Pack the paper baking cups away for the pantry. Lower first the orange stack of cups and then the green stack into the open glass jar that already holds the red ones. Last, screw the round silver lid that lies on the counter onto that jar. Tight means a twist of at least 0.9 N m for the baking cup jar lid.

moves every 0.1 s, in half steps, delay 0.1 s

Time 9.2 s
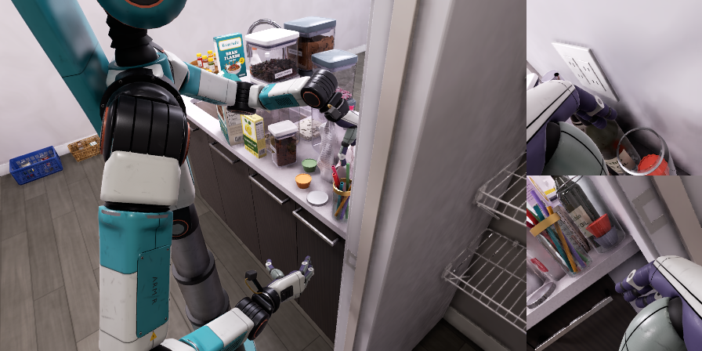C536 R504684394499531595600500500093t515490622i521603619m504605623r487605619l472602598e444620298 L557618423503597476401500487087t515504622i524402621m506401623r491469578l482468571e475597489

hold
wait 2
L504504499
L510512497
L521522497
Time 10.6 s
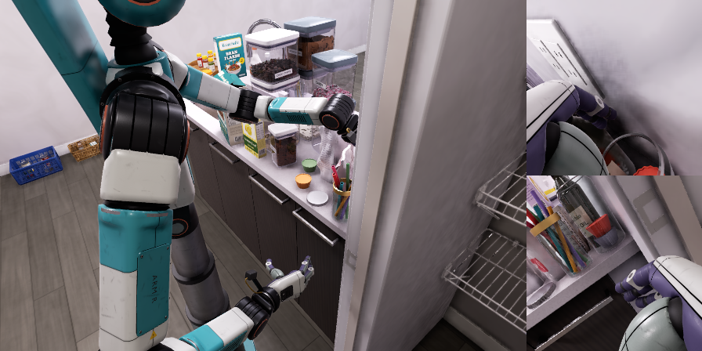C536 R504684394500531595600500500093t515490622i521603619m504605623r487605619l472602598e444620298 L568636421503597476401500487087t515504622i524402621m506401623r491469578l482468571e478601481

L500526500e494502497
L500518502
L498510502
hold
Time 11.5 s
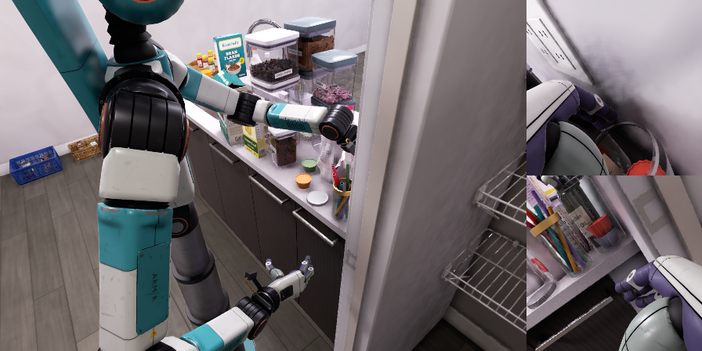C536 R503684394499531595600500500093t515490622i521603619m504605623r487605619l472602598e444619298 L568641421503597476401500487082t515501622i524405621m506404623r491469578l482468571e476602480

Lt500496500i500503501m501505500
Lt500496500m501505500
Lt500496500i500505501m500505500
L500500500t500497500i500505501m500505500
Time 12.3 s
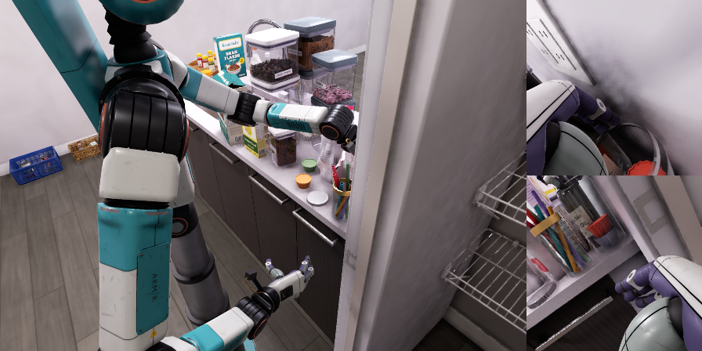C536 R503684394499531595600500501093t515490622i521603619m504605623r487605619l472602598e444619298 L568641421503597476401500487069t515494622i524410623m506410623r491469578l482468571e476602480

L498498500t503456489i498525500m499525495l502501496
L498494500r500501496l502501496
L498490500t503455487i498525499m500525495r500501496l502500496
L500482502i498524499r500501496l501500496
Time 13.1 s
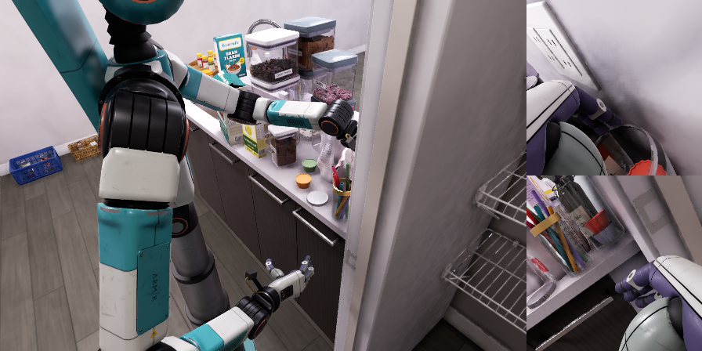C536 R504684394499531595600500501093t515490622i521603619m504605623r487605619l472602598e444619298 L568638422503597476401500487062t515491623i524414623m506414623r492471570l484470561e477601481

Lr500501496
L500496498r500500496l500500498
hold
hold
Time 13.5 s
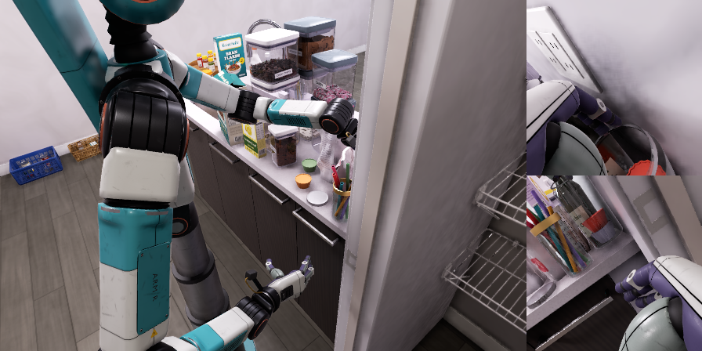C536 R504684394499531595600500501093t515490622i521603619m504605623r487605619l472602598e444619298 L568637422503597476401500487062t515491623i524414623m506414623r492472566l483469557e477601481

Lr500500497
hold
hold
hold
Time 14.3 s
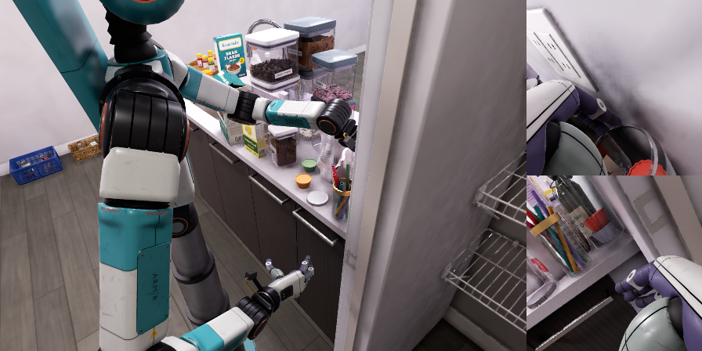C536 R504684394499531595600500501093t515490622i521603619m504605623r487605619l472602598e444619298 L564636419503597476401500487062t515491623i524414623m506414623r492472564l483469556e476602482

L439496474
L428496477
L414496481e465516518
L407498486502500500500e459514523
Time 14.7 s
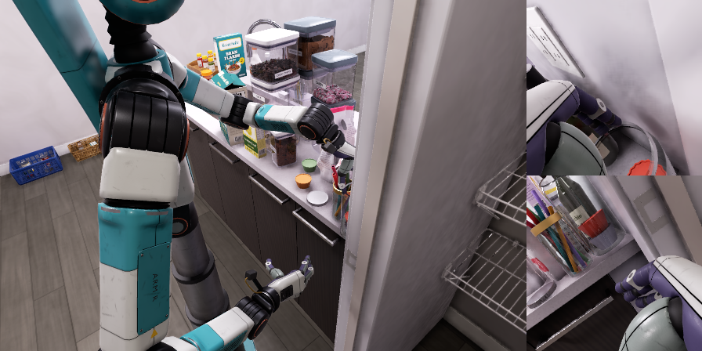C536 R503684394499531595600500501093t515490622i521603619m504605623r487605619l472602598e444619298 L549636414504597476401500487062t515491623i524414623m506414623r492472564l483469556e468606484

L406506492e451516522
L408516496e445518523
L415536501e439520520
L423554504t505456486i497523499r500499498e433520518
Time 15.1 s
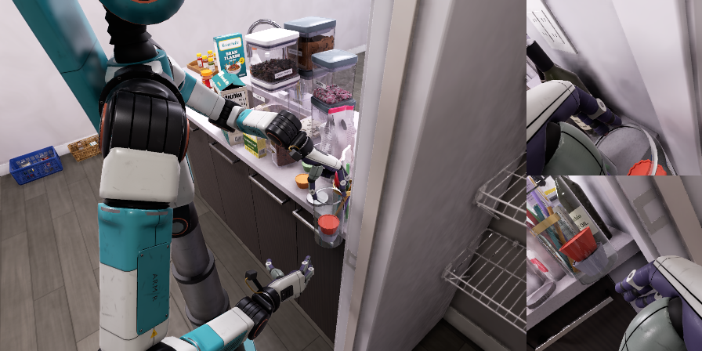C536 R504684394499531595600500500093t515490622i521603619m504605623r487605619l472602598e444619298 L531639413504597477401501487062t515491623i524414623m506414623r492472564l483469556e460609488

L431566507e431518518
L433574508e430514515
L434578508e430512511
L436578508e434510510
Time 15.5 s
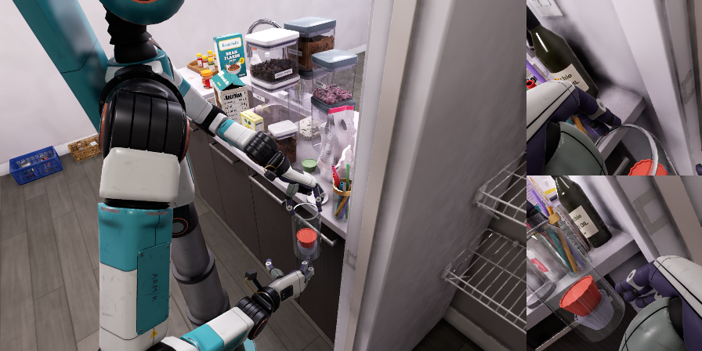C536 R504684394499531595600500500093t515490622i521603619m504605623r487605619l472602598e444619298 L514657415503597477401500487062t516491623i524414623m506414623r492471564l483469556e441614492

L440572509e441508507
L449562508e449506504
L461544505e464502501
L475526505e478500501
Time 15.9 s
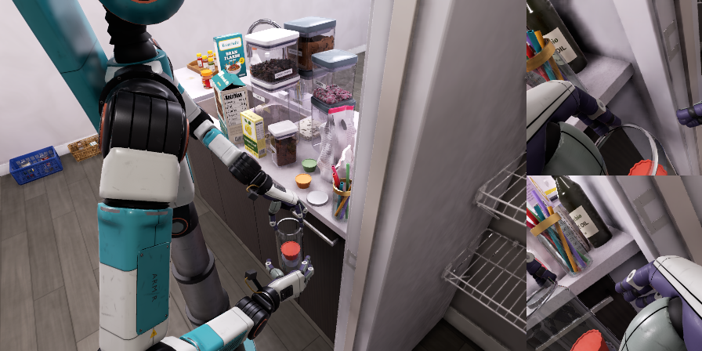C536 R503684394499531595600500501093t515490622i521603619m504605623r487605619l472602598e444619298 L504670416503597477401500487062t516491623i523414623m506414623r492471564l483469556e432615493

L490510501e492500501
hold
L500498500
hold
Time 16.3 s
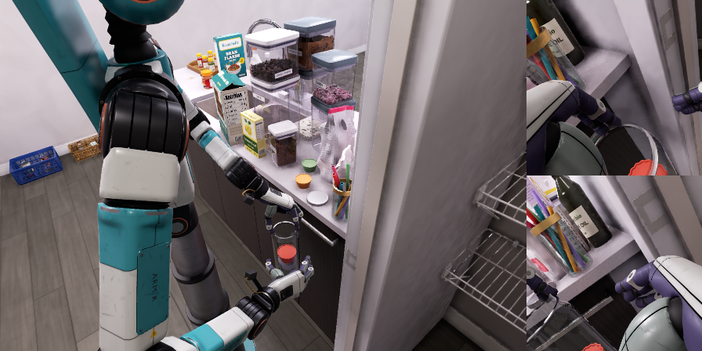C536 R504684394499531595600500501093t515490622i521603619m504605623r487605619l472602598e444619298 L502673417503597477401500487062t516491623i523414623m506414623r492471564l483469556e429615493

hold
R499502508
R499504520500498500500
R495506536e516514518 L498496500502500500500t503456485
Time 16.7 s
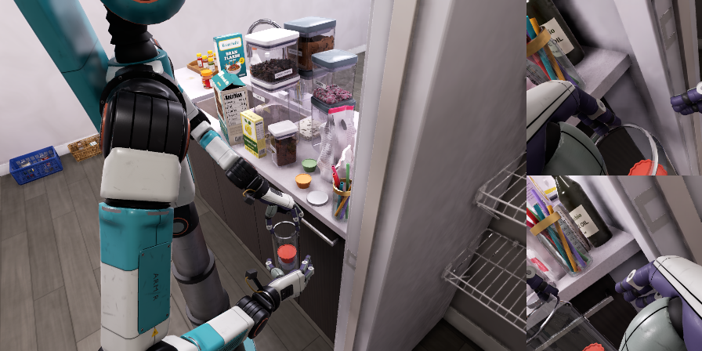C536 R503685396499531595600500501093t515490622i521603619m504605623r487605619l472602598e444620300 L502673417503597477401500487062t516491623i523414623m506414623r492471564l483469556e429615493

R496508550500498498500e521518525
R499510558500496500500e522522531 L502496500502500500500
R498510560500496500500e522522535 L500496500504500501500
R495506556e518518533
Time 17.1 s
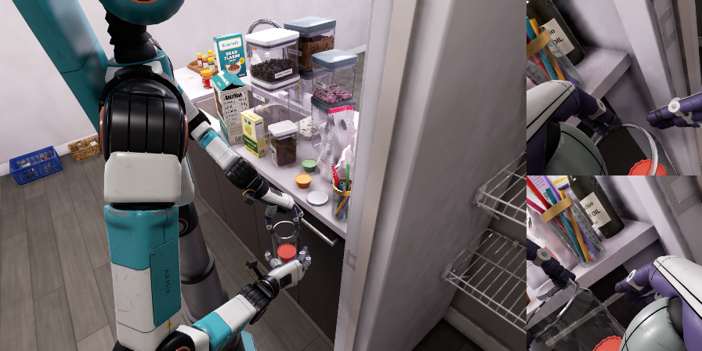C536 R503687406497531595600500503093t515490622i521603619m504605623r487605619l472602598e448623304 L502673417503598478401500487062t516491623i523414623m506414623r492471564l483469556e429615492

R496504548500498500500e514514530
R497502540e511512524 Lt502456486m501525495
R498500530e506508519
R499498522e502506514
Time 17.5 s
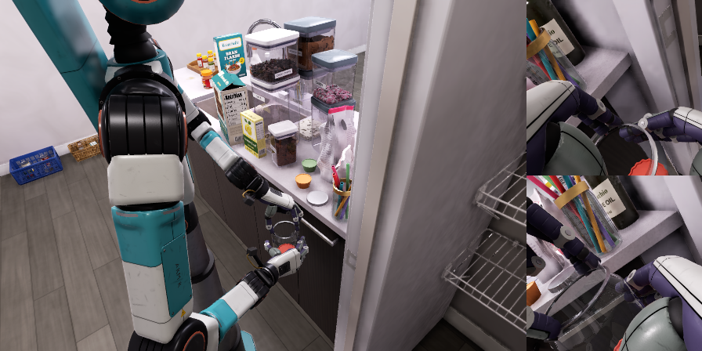C536 R502688416496530595600500504093t515490622i521603619m504605623r487605619l472602598e451627311 L502672417503598479401500487062t515491623i524414623m506413623r492471564l483469556e430616492

R498498514e499504510
R497500506e499502504
L500498498
L500498498500500500500
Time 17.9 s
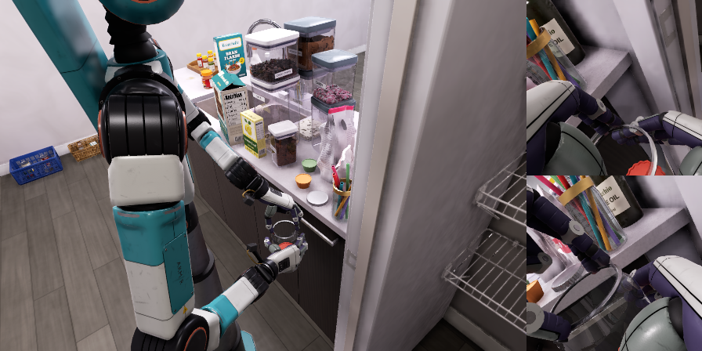C536 R502687419496530595600500504093t515490622i521604619m504605623r487605619l472602598e451628313 L502672417503598479401500487062t514491623i524414623m506413623r492471564l483469556e429616492

Rt500502500m500498500r500498500l500499501
Rt500505500m500495500r500495500l500497502
hold
Rt500504500m500495500r500496500l500497502
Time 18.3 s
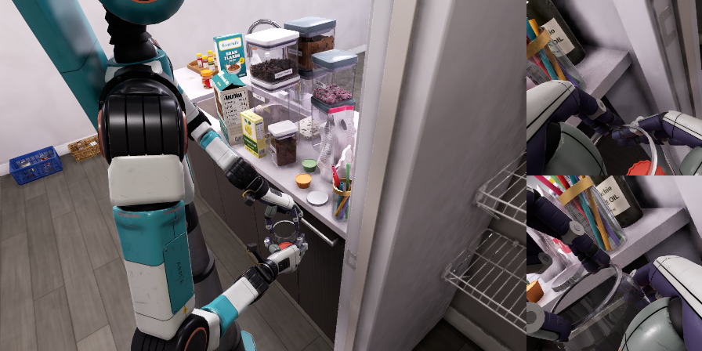C536 R502687419496530595600500504093t515494622i521604619m504601623r488601620l472599600e452628313 L502673417502598480401500487062t514491623i524414623m506413623r492471564l483469556e430616492

Rt500504500m500495500r500496500l500497502
Rt500505500m500495500r500495500l500496502
Rm500495500r500496500l500496502
Rt500505500m500495500r500496500l501496502 Lt505456486
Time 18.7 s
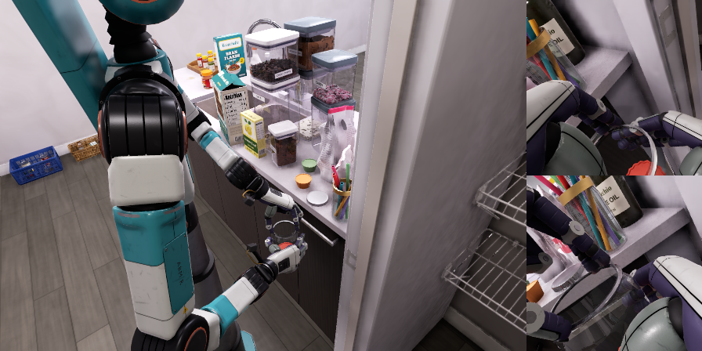C536 R502687418496530595600500504087t515499622i521604619m504596623r488597620l472595602e452628313 L502672417502598480401500487062t514491623i524414623m506413623r492471564l483469556e430616492

Rt500504500m500499500r500501500l501496502
Rt500502500r500501500l500496502 L500498500500500500500
Rt501516500i500491503m500495500r500498500l500502499
Rt502533497i500482504m500489500r500496501
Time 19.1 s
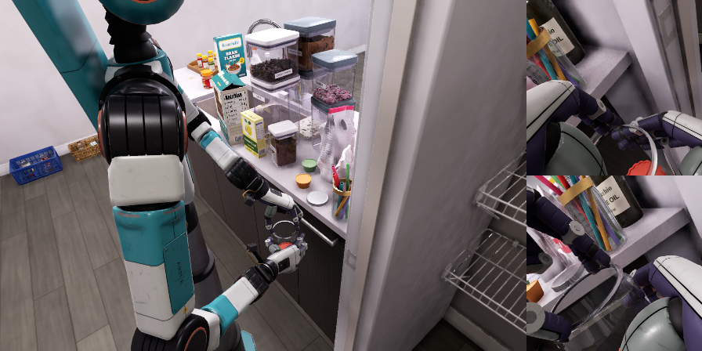C536 R502687419496530595600500504084t515501622i521604619m504595623r487597619l472591604e452628313 L502673417502598480401499487062t515491623i524414623m506413623r492471564l483469556e430616492

Rt503547491i500475504m500484499r500493501
Ri500479504r500493501l500499500 L498496498
Rt503547490i500481503m500484499l500498501
Rl500499500
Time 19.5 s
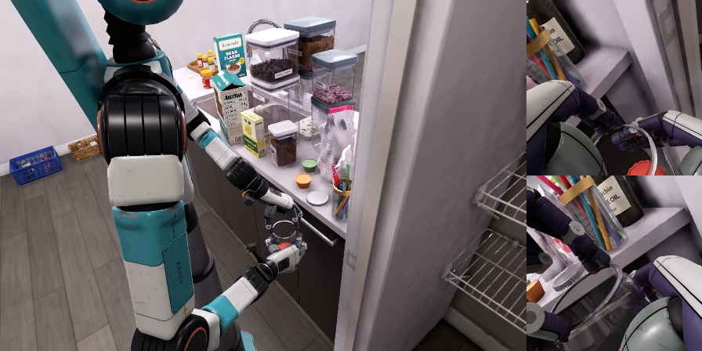C536 R502687419496530595600500504078t515503623i521599620m504593623r487595620l472593603e452628313 L501672417502598480401499487062t514491623i524414623m506413623r492471564l483469556e429616492

Rt503547489l500501500
Rl500499500 L502500498t505465492i498517500m500519497
Lt501488499i499506501m500507500r500500499
Lt500501500i500499500m500499500r500500501
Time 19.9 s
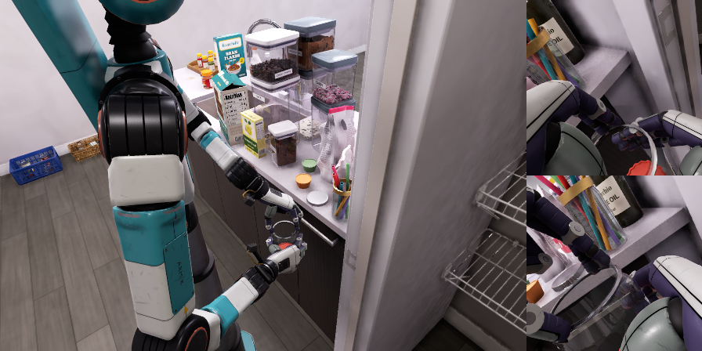C536 R502688418496530595600500504078t515503623i520598621m504593623r487595620l472592603e452628313 L502673417502598480401499487063t514491623i524414623m506413623r492471564l483469556e430616492

Rl500503499 Lr499500500
R498498504 Li500499500m500499500r500500499
Lt501499500i500499500m500499500r500500499
R500498500t502547489i500482503l500499500 Lt501501500i500497500m500497500
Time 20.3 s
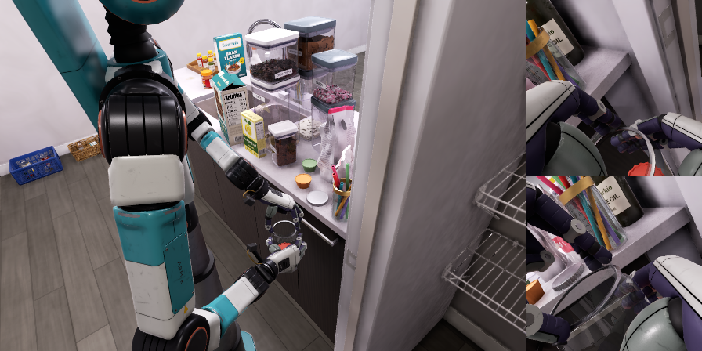C536 R502688419496530595600500504078t515503623i520598621m504593623r487595620l472595602e452628313 L502672417502598479401500487067t513494623i524412623m506411623r492471564l483469556e430616492

Lt501506500i500493499m500493500r500500503l500500502
Lt502510499i500490498m500491500r500501505l500500508
Rl500503499 Lt501509499i500490497m500491499r499499509l500500507
Lt501505499m500495499l499499510
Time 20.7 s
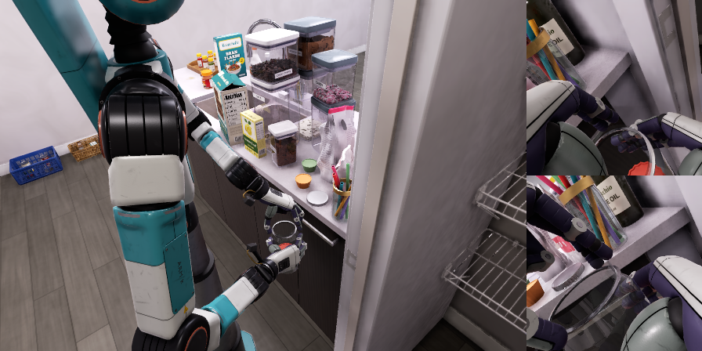C536 R502688419496530595600500504078t514503623i520599621m504593623r487595620l472593602e452628313 L502673417502598479401500487082t515501622i524405622m506404623r493472568l483470561e430616492

Lt500501500i500498500m500499500
L500498500i500501500r500499503
Rt504547489l500498501 L500490500r500499503
L500480502502502500500l501499502
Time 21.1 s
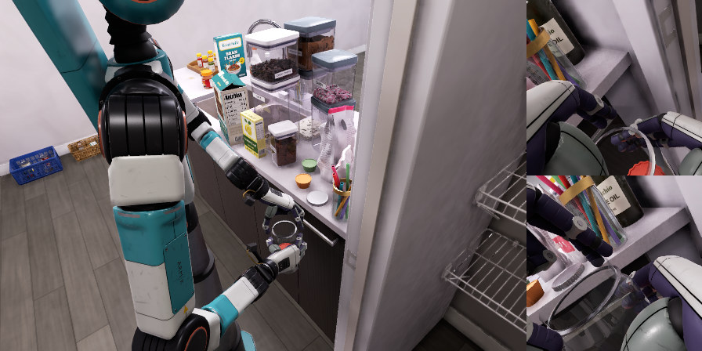C536 R502688419496530595600500504078t514503623i520599621m504593623r487595620l472596601e452628313 L502672417502598480401500487087t515504622i524402621m506401623r492470576l482469568e430616492

L501468508506504501500r499499502l501499502
Ri500482503l500498501 L506460517508504501500t500499500i500504501m500501500l500499502
L514462536510506499500t500495500m500504500
L519470557510506499500t500495501i500506502m500502500r500500499
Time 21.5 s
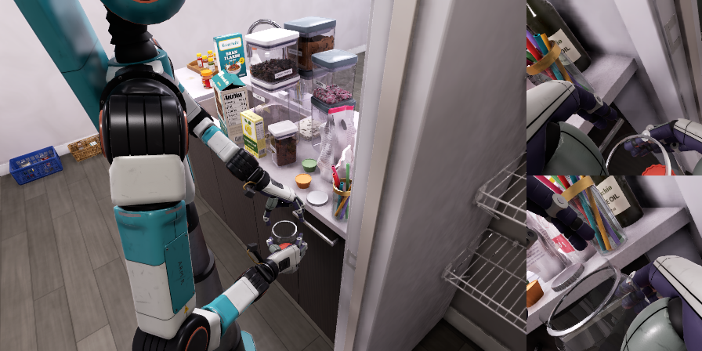C536 R502688419496530595600500504078t514503623i520599621m504593623r487595620l472593603e451628313 L503664421502599485400500491084t515502622i524404621m506403623r491469578l482468570e432612495

Rr501493501l500498501 L528482578510506501500t500499500i500502501r501500500e508450549
L534490595510506501500t500501500e505442555
L536490601512506500500t500499500i500499500m500502500e497440552
L534488599510506499500t500498500
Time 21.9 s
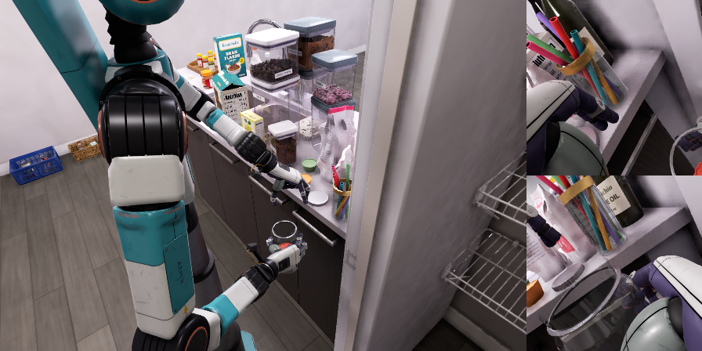C536 R502688419496530595600500504078t514503623i520599621m504593623r487595620l472592603e452628313 L510661441501600493400500495080t515501622i524406622m506404623r492469578l482468570e433601506

L532488597508506501500r499500500
L532492597508506501500
L531498593506504499500
L527506588504502499500
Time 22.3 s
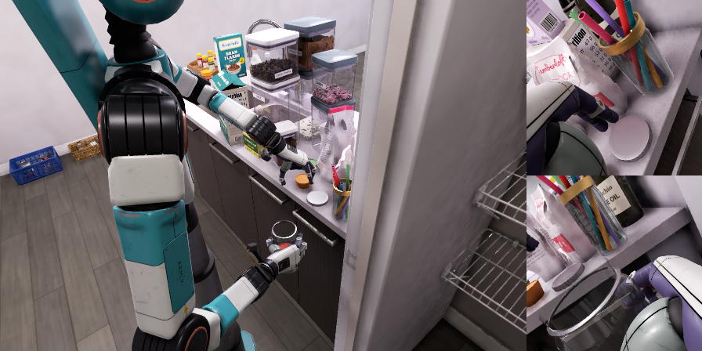C536 R502688419496530595600500504078t514503623i520599621m504593623r487595620l472592603e452628313 L517660462500600499400500499078t515499622i524406622m506406623r491469578l481468570e431590514

L524516582
L521522573
Rt505547489i500484503l500501500 L517532557
L511536542
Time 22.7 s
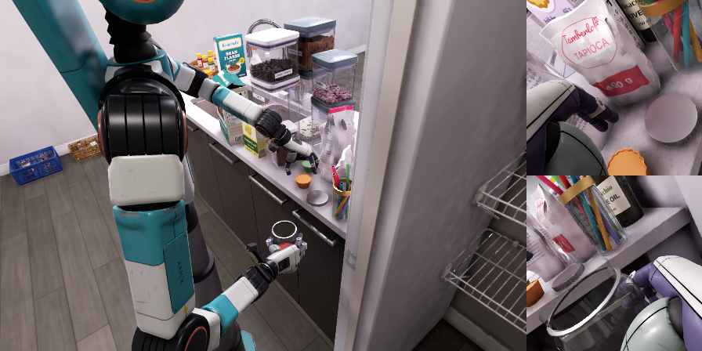C536 R502688419496530595600500504078t514503623i520599620m504593623r487595620l472592603e452628313 L522665479500600499400500500078t515499622i524406622m506406623r491469578l481468570e430587515

L507530523
L503522510
L499512504
hold
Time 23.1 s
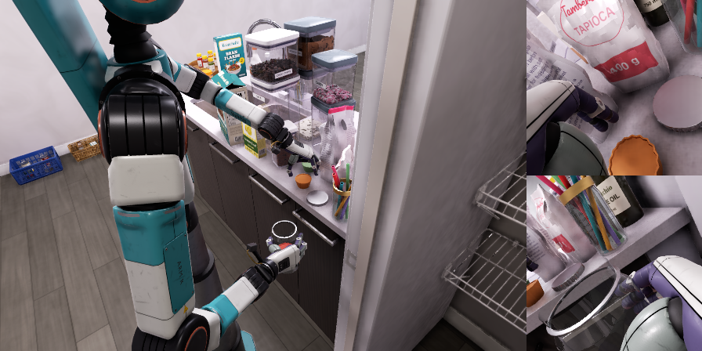C536 R502688419496530595600500504079t515503623i520600620m504593623r487595620l472592603e452628313 L523670482500600500400500500078t515499622i524406622m506406623r491469578l481468570e431588515

hold
hold
L498504500
L496510499
L494518497500500502500
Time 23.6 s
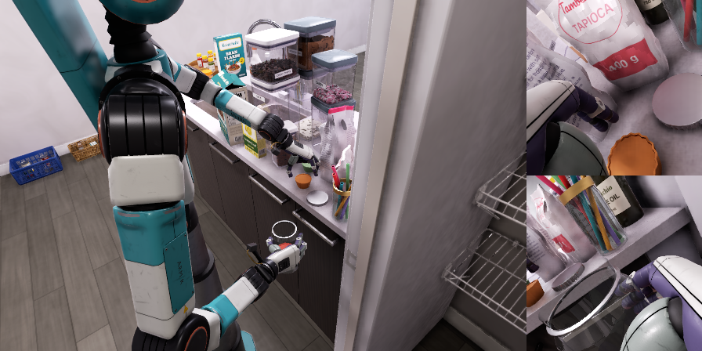C536 R502688419496530595600500504079t515503623i520600620m504593623r487595620l472592603e452628313 L523671482501600500400501499078t515499622i524406622m506406623r491469578l481468570e431588515

L494522497
L494520497
L498514500
L502508498
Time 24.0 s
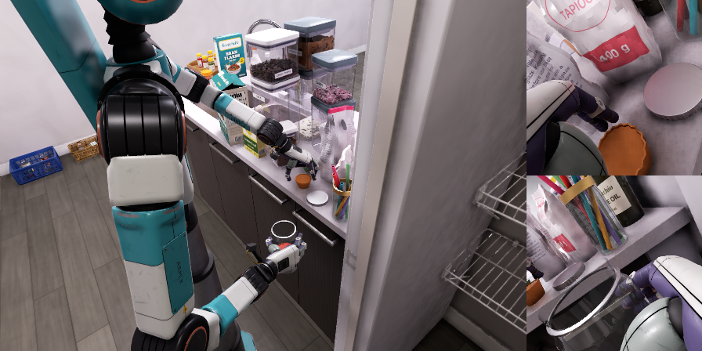C536 R502688419496530595600500504079t515503623i520600620m504593623r487595620l472592603e452628313 L522676482500600500400500499078t515499622i524406622m506406623r491469578l481468570e430591513

R500498500
hold
Li500502501m500501500
Lt500496500i500505501m500505500
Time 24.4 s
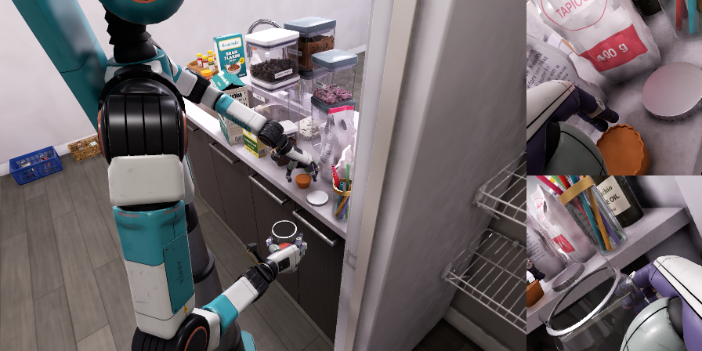C536 R502688419496530595600500504079t515503623i520600620m504593623r487595620l472592603e452628313 L522676482500600500400500500078t515499622i524406622m506406623r491469578l481468570e431591513

Lt500493500i500508501m500508500
Lt500490500i500510501m500510500
Lt500490500i500511500m500511500
Lt500492500i500503500m500505500
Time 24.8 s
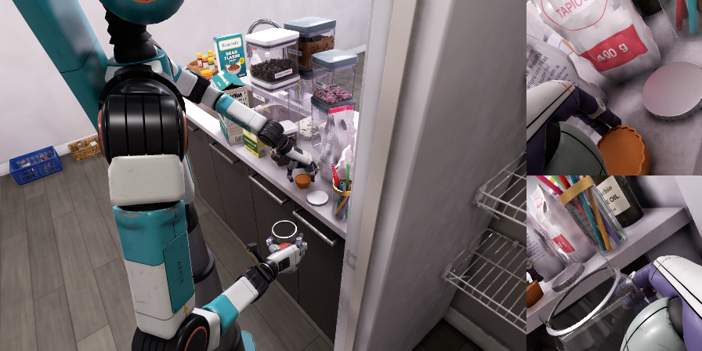C536 R502688419496530595600500504079t515503623i520600620m504593623r487595620l472592603e452628313 L522676482500600500400500500058t515490622i524417623m506416623r491469578l481468570e431591513

Lt500498500i500498500
Lt500501499i500498500m500501499r500500498l501500500
Ri500484503r500493501l500499500 Lt500498499i499502500m500504499r501501496l502501496
hold
Lt500494500i500505500m500506500r500501496l502501496
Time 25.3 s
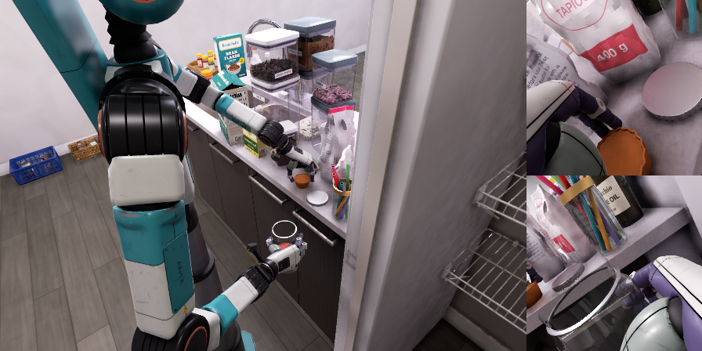C536 R502688419496530595600500504078t515503623i520599620m504593623r487595620l472592603e452628313 L522676482500600500400500500057t515490622i523418623m506418623r492469576l482468568e431591513

Rl500502499 Lt500494500m500507500r500501496l501501496
Rl500504499 Li500504500r500501496l501501496
Lt500492499r500501496l501500496
Lr500501496
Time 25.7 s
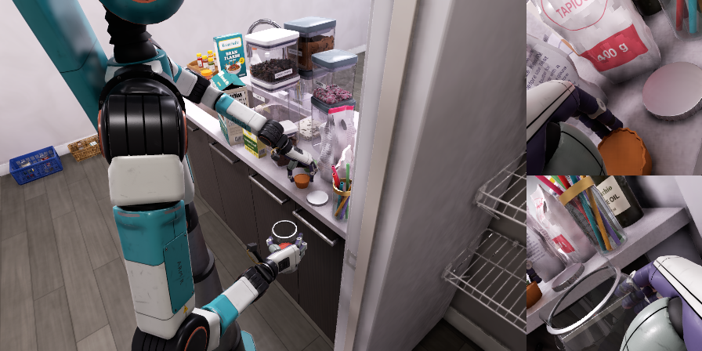C536 R502688419496530595600500504078t515503623i520599620m503593623r487595620l472594602e452628313 L522676482500600500400500500055t515490622i524420623m506419623r492470572l483470563e431591513

Lr500501496l501500498
Ri500485503l500498501 L496500501
Lt500494499m500506499r500500496l500499498e501494504
hold
